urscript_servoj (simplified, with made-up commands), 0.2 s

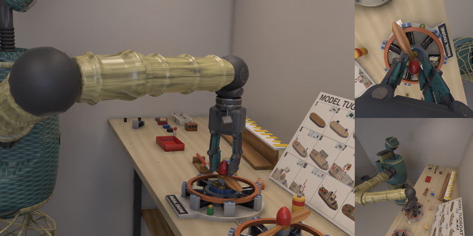R joints 145 67 42 113 -71 -87 -17, 626 -430 107, 0 1 -100, -81 59 0, 36. Torso joints 393. Camera 287 -1454 457, 20 96 -21, 98 -20 4
servoj([2.5361, 1.1724, 0.7321, 1.9706, -1.2322, -1.5187, -0.3039])
rq_move(172)
set_torso([0.393])

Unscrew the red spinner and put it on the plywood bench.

servoj([2.5580, 1.1618, 0.6993, 1.9711, -1.2222, -1.5032, 0.1358])
set_torso([0.394])
